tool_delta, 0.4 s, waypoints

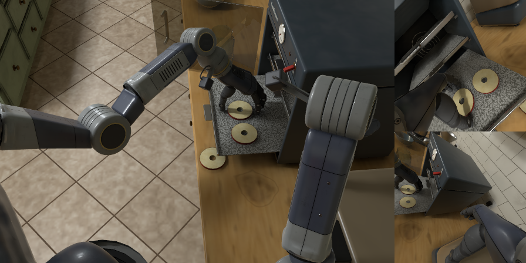R 228 526 387, 0 100 0, 65 0 76, 96, tips 15 -12 123, 21 106 124, 4 106 125, -13 107 122, -28 104 102. L 111 747 678, 1 100 0, -99 1 11, 80, tips 15 0 124, 21 -94 126, 4 -95 125, -12 -94 122, -28 -96 107. Camera 807, -1 78 62, 100 1 0

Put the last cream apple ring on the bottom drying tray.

R500500500500500500500 L524513474502498525503t500502500i500498500m499499500r500498500l500500499
